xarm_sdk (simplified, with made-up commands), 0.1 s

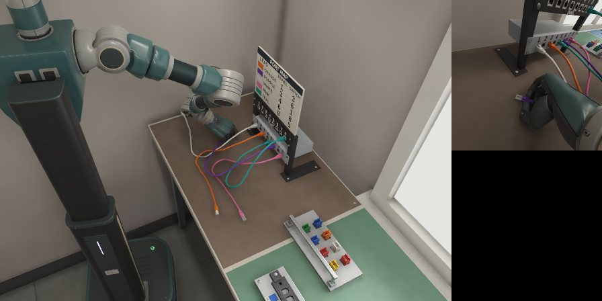R 273 -514 818, 32 -26 -91, -63 -78 0, 1, tips 19 35 106, 19 59 107, 6 43 65, -9 41 58, -21 40 53. Base. Camera -835 -306 1908, 67 -12 -73, -18 -98 0
arm.set_servo_cartesian([272.7, -514.1, 817.7, 180.0, -24.1, -38.8])
arm.set_gripper_position(9)
arm.move_thumb(18.6, 35.1, 106.1)
arm.move_index(18.7, 58.9, 107.4)
arm.move_middle(6.4, 43.4, 65.4)
arm.move_ring(-9.4, 40.5, 57.9)
arm.move_little(-21.1, 39.5, 52.8)
base.move(0.0, 0.0, 0.0)

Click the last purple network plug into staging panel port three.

arm.set_servo_cartesian([273.2, -514.0, 817.7, 180.1, -24.1, -38.8])
arm.set_gripper_position(5)
arm.move_thumb(19.9, 54.2, 93.8)
arm.move_index(22.4, 39.7, 94.5)
arm.move_middle(6.3, 43.3, 64.5)
arm.move_ring(-9.5, 41.0, 56.9)
arm.move_little(-20.7, 39.7, 52.3)
base.move(0.0, -0.1, 0.0)
